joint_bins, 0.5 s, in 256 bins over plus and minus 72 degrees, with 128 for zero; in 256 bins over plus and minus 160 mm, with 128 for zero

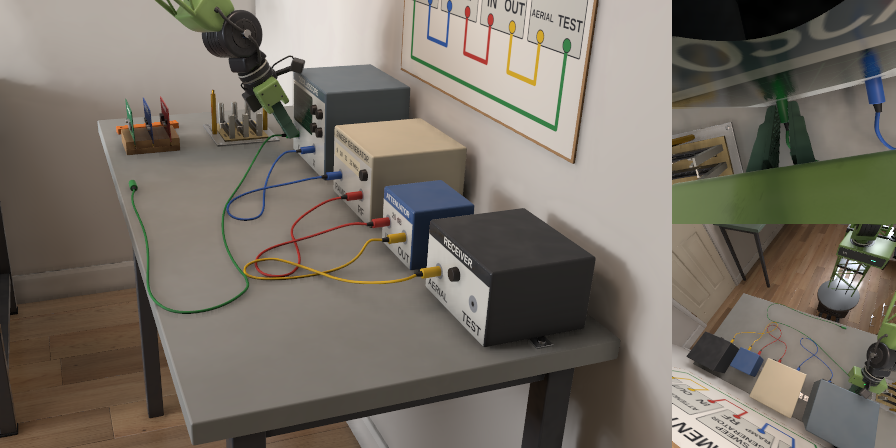R joints -19 55 77 -14 18 22, 1091 328 842, 49 8 -87, 16 -99 0, 12. Torso joints 595. Base. Camera 885 -1241 1344, 17 90 -40, 98 -18 2

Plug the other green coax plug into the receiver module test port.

128 127 129 128 128 128 63 128 128 128 128
